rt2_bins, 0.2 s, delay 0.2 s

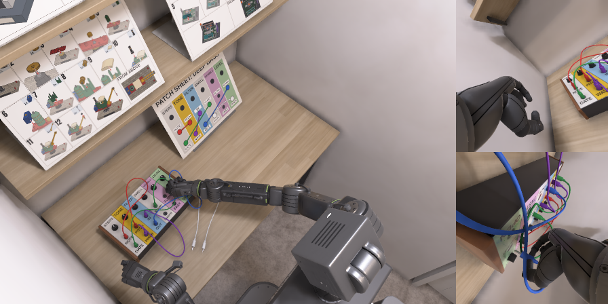R 678 -81 900, 93 -17 -32, 18 98 -1, 2, tips 15 28 91, 17 46 92, 6 38 52, -8 37 46, -19 36 43. L 495 244 1007, 33 9 -94, -91 -25 -34, 12, tips 14 -22 90, 14 -57 92, 5 -37 62, -8 -34 55, -18 -33 50. Base. Camera 154 285 2187, 30 -41 -86, -75 -66 6

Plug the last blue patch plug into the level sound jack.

0 128 128 127 129 129 128 254 128 128 128 128 128 128 128 128 128 128 128 128 128 128 128 128 128 128 128 128 128 217 128 128 128 128 128 128 128 128 128 128 128 128 128 128 128 128 128 128
